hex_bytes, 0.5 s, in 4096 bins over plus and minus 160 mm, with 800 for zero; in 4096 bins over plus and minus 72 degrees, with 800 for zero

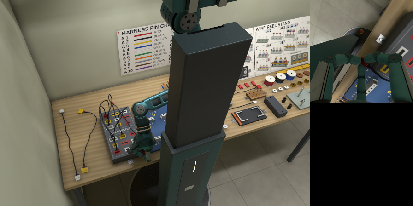R -29 1091 643, -2 99 -13, -35 12 93, 12, tips 0 -11 136, 14 8 139, -14 8 139. Base. Camera 1924, 1 75 67, 100 -2 0

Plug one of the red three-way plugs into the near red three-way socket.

7D976997C8397F47F5F268008008007ED7F37D98137F37D9800800800
